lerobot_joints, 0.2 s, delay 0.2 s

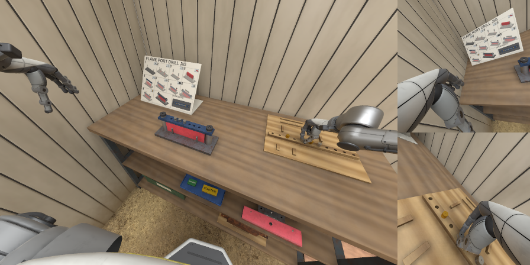R joints 84 79 -106 107 56 -31 60, 688 -375 39, 0 0 -100, 99 17 0, 3, tips 16 36 134, 17 63 135, 7 47 79, -11 44 70. L joints -10 81 49 129 79 -102 45, 415 561 284, 0 0 -100, -94 -35 0, 104, tips 9 10 133, 25 -112 135, 6 -113 135, -11 -113 131. Torso joints 659. Base. Camera 134 20 511, 70 17 -69, 24 -97 0
{"right_j1.pos": 84.0, "right_j2.pos": 78.6, "right_j3.pos": -106.0, "right_j4.pos": 107.0, "right_j5.pos": 56.1, "right_j6.pos": -31.4, "right_j7.pos": 60.1, "right_grip.pos": 3, "right_thumb_x.pos": 16.1, "right_thumb_y.pos": 35.7, "right_thumb_z.pos": 134.2, "right_index_x.pos": 17.4, "right_index_y.pos": 63.3, "right_index_z.pos": 135.0, "right_middle_x.pos": 7.0, "right_middle_y.pos": 47.0, "right_middle_z.pos": 79.2, "right_ring_x.pos": -10.9, "right_ring_y.pos": 43.5, "right_ring_z.pos": 70.0, "left_j1.pos": -10.4, "left_j2.pos": 81.2, "left_j3.pos": 49.4, "left_j4.pos": 129.2, "left_j5.pos": 78.6, "left_j6.pos": -101.6, "left_j7.pos": 45.4, "left_grip.pos": 100, "left_thumb_x.pos": 8.8, "left_thumb_y.pos": 9.9, "left_thumb_z.pos": 133.1, "left_index_x.pos": 24.9, "left_index_y.pos": -112.5, "left_index_z.pos": 134.8, "left_middle_x.pos": 6.5, "left_middle_y.pos": -112.6, "left_middle_z.pos": 135.3, "left_ring_x.pos": -11.4, "left_ring_y.pos": -113.3, "left_ring_z.pos": 131.3, "t1.pos": 658.7, "forward.pos": 0.0, "left.pos": 0.0, "turn_left.pos": 0.0}

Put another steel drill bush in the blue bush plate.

{"right_j1.pos": 85.3, "right_j2.pos": 79.2, "right_j3.pos": -106.0, "right_j4.pos": 107.5, "right_j5.pos": 58.0, "right_j6.pos": -32.1, "right_j7.pos": 58.8, "right_grip.pos": 0, "right_thumb_x.pos": 17.2, "right_thumb_y.pos": 46.3, "right_thumb_z.pos": 131.0, "right_index_x.pos": 19.0, "right_index_y.pos": 55.0, "right_index_z.pos": 132.4, "right_middle_x.pos": 7.1, "right_middle_y.pos": 47.0, "right_middle_z.pos": 73.6, "right_ring_x.pos": -10.9, "right_ring_y.pos": 43.5, "right_ring_z.pos": 65.8, "left_j1.pos": -10.4, "left_j2.pos": 81.2, "left_j3.pos": 49.4, "left_j4.pos": 129.3, "left_j5.pos": 78.6, "left_j6.pos": -101.7, "left_j7.pos": 45.3, "left_grip.pos": 100, "left_thumb_x.pos": 8.8, "left_thumb_y.pos": 9.9, "left_thumb_z.pos": 133.1, "left_index_x.pos": 24.9, "left_index_y.pos": -112.5, "left_index_z.pos": 134.8, "left_middle_x.pos": 6.5, "left_middle_y.pos": -112.6, "left_middle_z.pos": 135.3, "left_ring_x.pos": -11.4, "left_ring_y.pos": -113.3, "left_ring_z.pos": 131.3, "t1.pos": 658.8, "forward.pos": 0.0, "left.pos": 0.0, "turn_left.pos": 0.0}
